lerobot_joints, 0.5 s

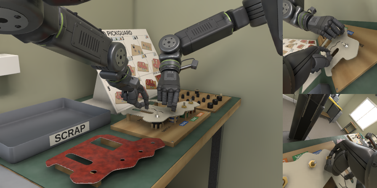R joints 79 21 -109 75 130 -65 -101, 440 -25 30, -4 5 -100, -74 67 6, 3, tips 14 29 90, 15 51 91, 6 36 56, -8 33 51, -17 33 46. L joints 74 44 -103 101 72 -27 -11, 495 78 33, 15 -2 -99, -32 94 -7, 0, tips 28 -66 80, 25 -94 101, 5 -33 54, -8 -32 50, -19 -32 46. Torso joints 793. Base. Camera -68 461 273, 78 -57 -26, -59 -81 1
{"right_j1.pos": 79.0, "right_j2.pos": 20.9, "right_j3.pos": -109.2, "right_j4.pos": 75.1, "right_j5.pos": 130.4, "right_j6.pos": -65.4, "right_j7.pos": -100.7, "right_grip.pos": 3, "right_thumb_x.pos": 14.4, "right_thumb_y.pos": 28.6, "right_thumb_z.pos": 90.0, "right_index_x.pos": 15.3, "right_index_y.pos": 51.3, "right_index_z.pos": 90.8, "right_middle_x.pos": 5.7, "right_middle_y.pos": 36.5, "right_middle_z.pos": 56.2, "right_ring_x.pos": -8.0, "right_ring_y.pos": 33.4, "right_ring_z.pos": 50.7, "right_little_x.pos": -17.4, "right_little_y.pos": 33.2, "right_little_z.pos": 46.1, "left_j1.pos": 73.6, "left_j2.pos": 43.8, "left_j3.pos": -103.3, "left_j4.pos": 101.4, "left_j5.pos": 71.9, "left_j6.pos": -27.0, "left_j7.pos": -11.0, "left_grip.pos": 0, "left_thumb_x.pos": 27.5, "left_thumb_y.pos": -65.7, "left_thumb_z.pos": 79.8, "left_index_x.pos": 24.6, "left_index_y.pos": -93.7, "left_index_z.pos": 101.2, "left_middle_x.pos": 4.6, "left_middle_y.pos": -33.3, "left_middle_z.pos": 54.1, "left_ring_x.pos": -8.3, "left_ring_y.pos": -31.9, "left_ring_z.pos": 49.6, "left_little_x.pos": -18.5, "left_little_y.pos": -32.0, "left_little_z.pos": 45.9, "t1.pos": 793.0, "forward.pos": 0.0, "left.pos": 0.0, "turn_left.pos": 0.0}

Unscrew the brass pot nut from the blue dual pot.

{"right_j1.pos": 78.1, "right_j2.pos": 16.2, "right_j3.pos": -108.2, "right_j4.pos": 68.5, "right_j5.pos": 129.3, "right_j6.pos": -75.3, "right_j7.pos": -110.1, "right_grip.pos": 12, "right_thumb_x.pos": 14.2, "right_thumb_y.pos": 23.7, "right_thumb_z.pos": 89.9, "right_index_x.pos": 15.2, "right_index_y.pos": 55.6, "right_index_z.pos": 90.7, "right_middle_x.pos": 5.7, "right_middle_y.pos": 36.4, "right_middle_z.pos": 58.8, "right_ring_x.pos": -8.0, "right_ring_y.pos": 33.4, "right_ring_z.pos": 52.9, "right_little_x.pos": -17.4, "right_little_y.pos": 33.2, "right_little_z.pos": 47.2, "left_j1.pos": 73.6, "left_j2.pos": 42.2, "left_j3.pos": -104.4, "left_j4.pos": 99.8, "left_j5.pos": 70.3, "left_j6.pos": -29.8, "left_j7.pos": -10.0, "left_grip.pos": 0, "left_thumb_x.pos": 27.5, "left_thumb_y.pos": -65.8, "left_thumb_z.pos": 79.6, "left_index_x.pos": 22.8, "left_index_y.pos": -61.9, "left_index_z.pos": 105.9, "left_middle_x.pos": 4.6, "left_middle_y.pos": -33.3, "left_middle_z.pos": 54.0, "left_ring_x.pos": -8.4, "left_ring_y.pos": -32.0, "left_ring_z.pos": 49.5, "left_little_x.pos": -18.4, "left_little_y.pos": -31.6, "left_little_z.pos": 46.3, "t1.pos": 791.9, "forward.pos": 0.0, "left.pos": 0.0, "turn_left.pos": 0.0}
